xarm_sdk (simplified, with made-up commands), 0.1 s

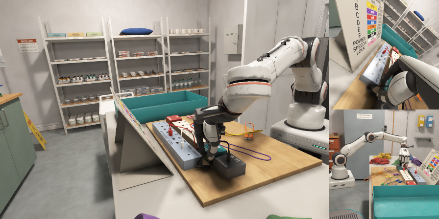R 731 -57 72, -5 -7 -100, -29 -95 8, 10, tips 21 44 176, 22 90 179, 9 62 105, -14 57 94, -30 55 85. Base. Camera 1134 312 388, -53 -80 -29, -82 57 -6
arm.set_servo_cartesian([731.2, -57.2, 72.1, 175.4, 1.9, -17.1])
arm.set_gripper_position(64)
arm.move_thumb(20.6, 44.4, 176.5)
arm.move_index(22.3, 90.2, 178.7)
arm.move_middle(8.5, 61.6, 105.5)
arm.move_ring(-14.0, 56.7, 94.3)
arm.move_little(-30.1, 55.0, 85.0)
base.move(0.0, 0.0, 0.0)

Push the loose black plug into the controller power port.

arm.set_servo_cartesian([731.3, -56.4, 67.3, 175.4, 1.8, -17.1])
arm.set_gripper_position(62)
arm.move_thumb(20.9, 44.6, 176.5)
arm.move_index(22.3, 90.2, 179.0)
arm.move_middle(8.3, 61.7, 105.1)
arm.move_ring(-14.1, 57.2, 93.8)
arm.move_little(-29.6, 55.0, 85.0)
base.move(0.1, 0.2, 0.0)
